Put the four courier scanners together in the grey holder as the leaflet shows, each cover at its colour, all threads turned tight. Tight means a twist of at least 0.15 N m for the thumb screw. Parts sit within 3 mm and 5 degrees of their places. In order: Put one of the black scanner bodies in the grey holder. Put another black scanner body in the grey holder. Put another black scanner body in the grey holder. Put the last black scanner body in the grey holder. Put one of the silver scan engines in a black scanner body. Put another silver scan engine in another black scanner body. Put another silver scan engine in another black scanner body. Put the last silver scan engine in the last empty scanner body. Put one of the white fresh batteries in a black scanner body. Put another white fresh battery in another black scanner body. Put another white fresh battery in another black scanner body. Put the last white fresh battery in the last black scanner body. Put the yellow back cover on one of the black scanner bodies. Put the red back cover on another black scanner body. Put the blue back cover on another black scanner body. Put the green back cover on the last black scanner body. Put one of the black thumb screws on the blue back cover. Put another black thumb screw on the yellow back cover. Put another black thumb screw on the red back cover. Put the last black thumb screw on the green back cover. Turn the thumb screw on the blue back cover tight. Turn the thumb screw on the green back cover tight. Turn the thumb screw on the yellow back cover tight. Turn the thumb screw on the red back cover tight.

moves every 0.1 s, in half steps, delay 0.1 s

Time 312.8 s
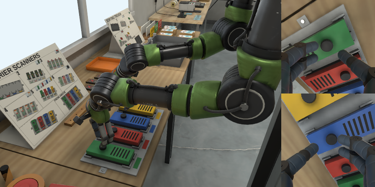C531 R481632448500600502582501442031t500476646i512524647m488524647e580560452 L466635401500600500439500579031t500525645i512476646m488476646e554561353

R503506495496464500500
hold
R504498500497492501500
R502498501
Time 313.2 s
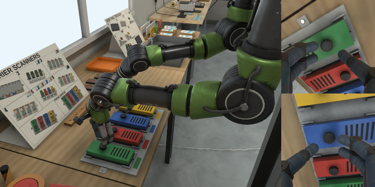C531 R481634447500600500594500466031t500476646i512524647m488524647e582560453 L466636401500600500439500579031t500525645i512476646m488476646e554561353

hold
hold
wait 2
R504498500
hold
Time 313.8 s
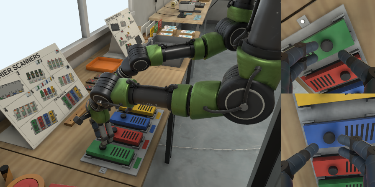C531 R481634447500600500594500466031t500476646i512524647m488524647e582560453 L466636401500600500439500579031t500525645i512476646m488476646e554561353

R504500500
L503500499
R502500501
hold
hold
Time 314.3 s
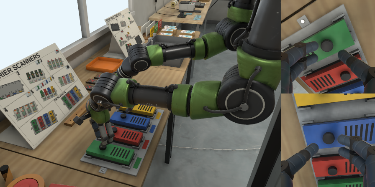C531 R481634447500600500594500466031t500476646i512524647m488524647e582560453 L466636401500600500439500579031t500525645i512476646m488476646e554561353

R500512500499500497500 L502510501497500496500
R499528497498502495500 L504522502495502496500
R499540497 L502532501
R498542499499500497500 L502534501
R500530500 L502526501
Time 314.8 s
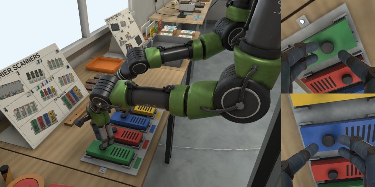C531 R481638447502600499594498466031t500476646i512524647m488524647e579560453 L466639401502600498440503580031t500525645i512476646m488476646e552561354

R503518499 L502514501
hold
hold
hold
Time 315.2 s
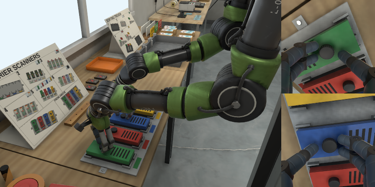C531 R481643447503600499594497466031t500476646i512524647m488524647e578560453 L466643401502600498440503580031t500525645i512476646m488476646e551561354

Rt500505500i500495500m500495500 Lt500496500i500504500m500504500
Rt500506500i500494500m500494500 Lt500495500i500505500
Rt500506500i500494500m500494500 Lm500504500
Rt500506500i500494500m500494500 Lt500495500i500505500m500504500
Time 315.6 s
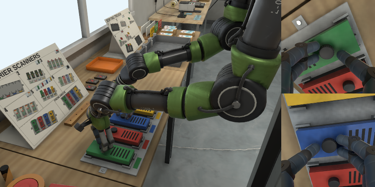C531 R481643447503600499594497466023t500480646i512519647m488520647e578560453 L466643401502600498440503580024t500521645i512480646m488480646e551561354

Rt500506500i500494500m500494500 Lt500495500i500505500m500504500
Rt500501500i500499500m500494500 Li500505500m500504500
Rt500504498i500496498m500497498 Li500499500m500505500
R502500501t500509496i500493497m500494497 Li500502499m500501499
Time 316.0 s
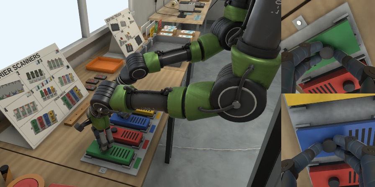C531 R481642446503600499594497466017t500482646i512517648m488516648e578560453 L466643401502600498440503580017t500517646i512483647m488483647e551561354

Rt500511496i500492497m500493497 Lt500494498i500505498m500503499
Rt500508497i500494498m500495498 Lt500492497i500508498m500505498
R502498501500508500500 L502498501500506500500i500507498
R501496503501540498500t500508497i500493498m500494498 L503496504498540499500m500506498
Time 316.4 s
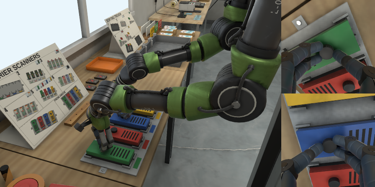C531 R481643447503600499594497465016t500484645i512516647m488516647e578560453 L466643401502600498441503580015t500516645i512483647m488483646e551561354

R497494505501578498500 L502496505498578499500
R499496506502610501500 L502496505500610500500
R503496504502626501500t500509496i500492497m500493497 L505496503503626499500t500492497i500508498
R505496503502634501500t500510496i500491497m500492497 L506496501503632499500t500491497i500509497m500507498
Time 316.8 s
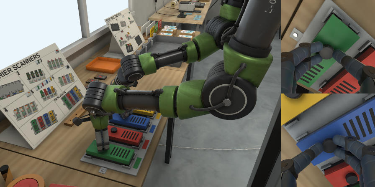C531 R481642447502600497566496425015t500484645i512516647m488516647e573559451 L466643402501600496486504599015t500516645i512483647m488484646e546560356

R508496502503636499500m500491497 L507496499503634499500t500490496m500508497
R508496502503636499500 L508496497501636498500
R508498502501634498500 L508496497501636498500
R508498502501634498500 L507496499499636497500i500510497
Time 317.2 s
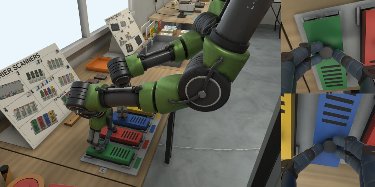C531 R482642447499600497487497401015t500484645i512516647m488516647e561555448 L467643401497600498565503576015t500515645i512483647m488484646e535558359

R507498499499634497500 L505498498499634497500
R507498499499636497500 L504498497498634499500
R506498496499636497500 L504498495498634499500
R506498496499636497500 L504496497498636499500
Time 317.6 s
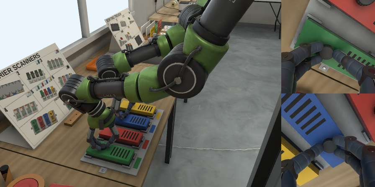C531 R482643447497600499417497444015t500484645i512516647m488516647e548548448 L467643401497600501600503502014t500515645i512484647m488484646e525554366

R506496496498634499500 L502496496496636498500
R504496495498634499500 L502498496497634501500
R504496495498636499500 L500498496497634501500
R503496495497636501500 L500496496497636501500
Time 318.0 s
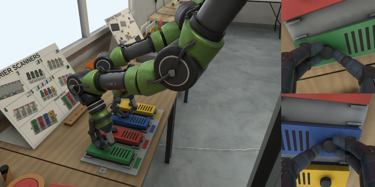C531 R482643446498600502406497535015t500484645i512516647m488516647e545547453 L467643400499600503560503420014t500515645i512484647m488484646e525553371

R503496495497636501500 L499496497497636501500
R502496496497636501500 L499496497498636504500
R499498497497636501500 L498498499500636504500
R497498496498636504500 L498498499500636504500
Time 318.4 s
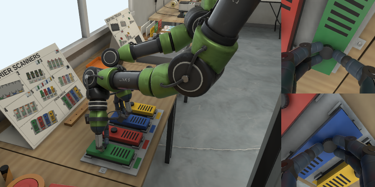C531 R482642446500600504464497593015t500484645i512516647m488516647e556553457 L466643400502600503479504402014t500515645i512484647m488484646e535557368

R497498496498636504500 L497498501499636502500
R495498497498636504500 L496498503499636502500
R494498499498634504500 L496498503501634503500
R497498501498626504500 L498500504502626505500
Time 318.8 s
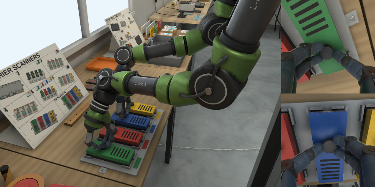C531 R481643446503600503546496588015t500484645i512516647m488516647e570558456 L466643400505600501413505451014t500516645i512484647m488484646e545560360

R501500503500612504500 L503500504502612505500
R501498503500574504500 L504498502502574505500
R502498501500536504500 L502498501
R502498501
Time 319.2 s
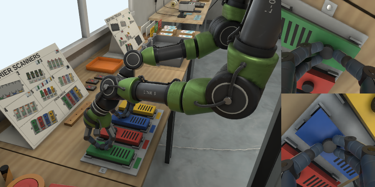C531 R481643446503600501584497554015t500484645i512516647m488515647e577559455 L466643401503600499400503500014t500516645i512484647m488484646e551561356

Lt500492497i500508497m500505498
Lt500494498i500507497m500504499
Rt500508497i500493497m500494498 Lt500495498i500505498m500503499
Rt500503499i500498499m500498499 Lt500498500i500502500m500501500
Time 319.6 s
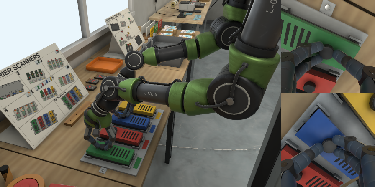C531 R481643446503600501585497553015t500484645i512516647m488515647e577559455 L466643401503600500400503500015t500516645i512484647m488484646e551561356

Rt500499500i500501500m500501500 L503498499500502500500t500501500i500499500m500499500
Rt500498500i500502500m500502500 Lt500502500i500498500m500498500
Rt500497500i500503500m500503500 L502498501500500500500t500503500i500497500m500497500
R502496501t500496500i500504500m500504500 L502496501t500504500i500496500m500496500
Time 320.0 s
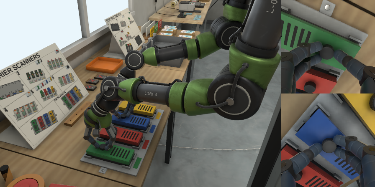C531 R481643446502600501585497553020t500481645i512518647m488518647e577559455 L466643401503600499400503501020t500519645i512481647m488482646e551561355

R502494501500496500500t500493500i500507500m500507500 L502494501500494500500t500507500i500494500m500494500
R499492497500468500500t500495500 L499492497500468500500
R498490495500434500500 L497490496500434500500
R501492494500400500500t500499500 L497492496500400500500
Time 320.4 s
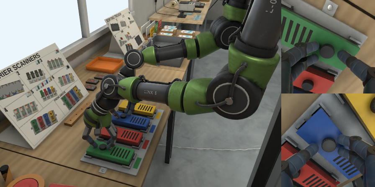C531 R481641446502600502574497568032t500475645i512524647m488524647e575559455 L466642401503600500402503483032t500525645i512476647m488476646e549560357

R506496496498380499500 L502496496500380500500m500499500
R505496498498370499500 L504498497499370502500
R506498501498366499500 L506498496497366501500
R507498499498366499500 L508498497498366499500
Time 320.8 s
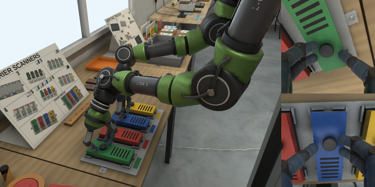C531 R481641446500600503515497599033t500475645i512525647m488525647e567557456 L466642400502600503434503425033t500525645i512476647m488476646e544559361

R509498500499366497500 L508498497498366499500
R507496499499366497500 L508498497499366497500
R506498501501366498500 L507498499499366497500
R505498504501366498500 L506498501499366497500
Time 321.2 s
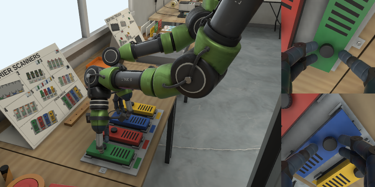C531 R482641446497600501428497570033t500475645i512525647m488525647e551550456 L467642400498600503523503403033t500525645i512476647m488476646e531555370

R505498504501366498500 L505498503499366497500
R505498504501366498500 L505498503501366498500
R505498504503364499500 L505498503501366498500
R505498504503364499500 L505498503501366498500
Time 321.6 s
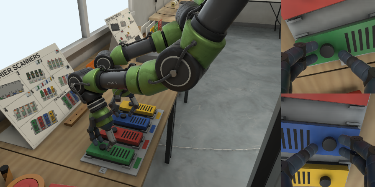C531 R482641446497600499400497503033t500475645i512525647m488525647e545547453 L467642401497600501583503444033t500525645i512476647m488476646e525553370

R502496505503366499500 L505496504503366499500
R500496504502366501500 L505496504503366499500
R500498504502366501500 L503498504503366499500
R501498503502366501500 L500498504502366501500
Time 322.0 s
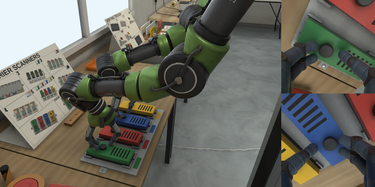C531 R482641447499600497432497427033t500475645i512525647m488525647e548549448 L467641401497600498597503525033t500525645i512476647m488476646e525554366

R498498504502366501500 L500498504502364501500
R496498503501364503500 L500498504502364501500
R496498500500364504500 L498498504502366501500
R496498500500366504500 L496498503501366503500
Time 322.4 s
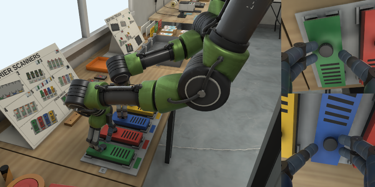C531 R481641447502600496520496402033t500475645i512525647m488525647e564556449 L467641402500600496536503593033t500525645i512476647m488476646e538558358

R496500500500368504500 L495498502501366503500
R496500498500372504500 L496500500500372504500
R500502496498384504500 L496502498500384504500
R500504496498414504500 L499504497500416504500
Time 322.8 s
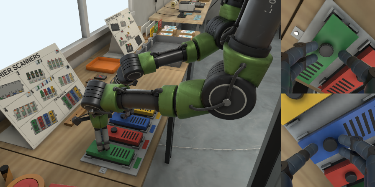C531 R481641447504600498579496439033t500475645i512525647m488525647e573559451 L466641402503600497465504594033t500525645i512476647m488476646e546560356

R502508496498448504500 L501508498500448504500
R504508497498476504500 L503506499501476503500
R503504499499490502500 L501504498
L501500498
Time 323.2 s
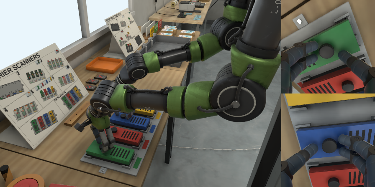C531 R481643447503600499595497468033t500475645i512525647m488525647e578560453 L466643402503600498437503578033t500525645i512476647m488476646e551561354

hold
hold
Rt500505500i500494500m500495500 Lt500495500i500506499m500505500
hold
Rt500505500i500494500m500495500 Li500506500m500505500
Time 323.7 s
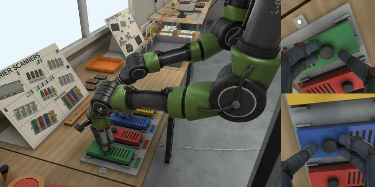C531 R481643447503600499595497468031t500476645i512524647m488524647e578560453 L466643401502600498437503578031t500524645i512477647m488476646e551561354

Rt500505500i500494500m500495500 Lt500495500i500505500m500505500
Rt500505500i500494500m500495500 Lt500495500i500504500m500505500
Rt500505500i500494500m500495500 Lt500495500i500501500m500505500
Rt500501499i500498499m500499499 Lt500495500m500505500
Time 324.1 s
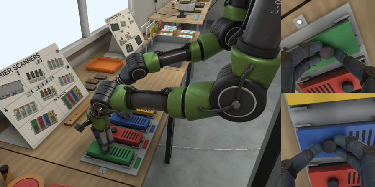C531 R481643447503600499595497468018t500482646i512517647m488518647e578560453 L466643401502600498438503578018t500518645i512482647m488483647e551561354

Rt500504498i500495498m500496498 Lt500497499i500504499m500502499
Rt500509496i500493496m500493497 Lt500494497i500507498m500505498
Rt500511496i500491496m500492497 Lt500494497
R500496500500522500500 L502498501500520500500t500493497i500508498m500507498
R498494504500560500500 L502496505500560500500
R499494506500598500500 L501494507500596500500t500492498
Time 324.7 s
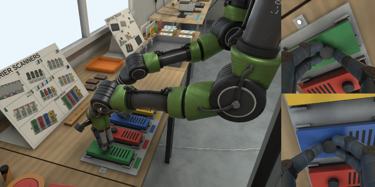C531 R481643447503600499592497461015t500484645i512515646m488516646e576559452 L466643401502600497443503582015t500516645i512484647m488484647e550561354

R502496505502620501500 L505496504502620501500
R503496504503632499500 L506496501503630499500t500491497i500509497m500507497
R505496503503636499500 L507498499503636499500t500490496i500510497m500508497
R508496502503636499500 L507496499501636498500
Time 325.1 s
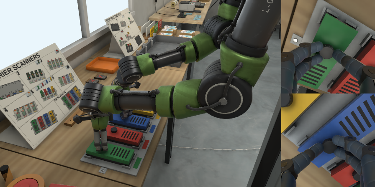C531 R481643447502600497551496414015t500484645i512515646m488517646e569558450 L467643402500600496504504600015t500516645i512483647m488484647e543560357

R508496502503636499500 L507496499501636498500m500508497
R508496502501636498500 L507496499499636497500i500510496
R506496501501636498500 L505498498499636497500
R507498499499636497500 L504498497499636497500
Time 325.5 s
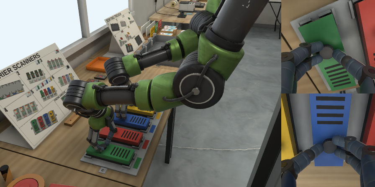C531 R482643447498600497468497405015t500484645i512515646m488517646e556553448 L467643401497600498578503563014t500516645i512484647m488485646e531556361

R505498498499636497500 L504498497498636499500
R505498498499636497500 L504498497498634499500
R506496496499636497500 L502496496498634499500
R506496496498636499500 L502496496498636499500
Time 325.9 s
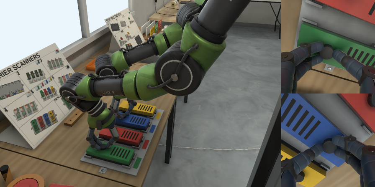C531 R482643447497600500404497472015t500484645i512515646m488517646e543546450 L467643401497600502596503473014t500516645i512484647m488485646e523552369

R506496496498636499500 L502496496497636501500
R504496495498636499500 L502496496497636501500
R504496495496636498500 L500496496497636501500
R503496495497636501500 L499498497499638502500
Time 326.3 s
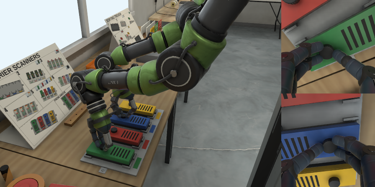C531 R482643446498600503410497544015t500484645i512515646m488517646e546548454 L467643400499600503552503415014t500516645i512484647m488485646e526553371

R502496496497636501500 L498498499499638502500
R500496496497638501500 L498498499498636504500
R499498497497638501500 L498498499500636504500
R496498498498636504500 L497498501500636504500
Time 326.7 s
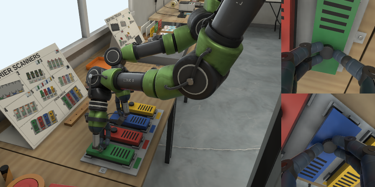C531 R482642446501600504485496599015t500484645i512515646m488517646e561555457 L466643400503600503460504408014t500516645i512484647m488485646e539558365

R496498498498636504500 L496498503501638503500
R498498499500632504500 L496498503501632503500
R501500503501622503500 L501500503503622504500
R501500503498594504500 L504500502502594505500
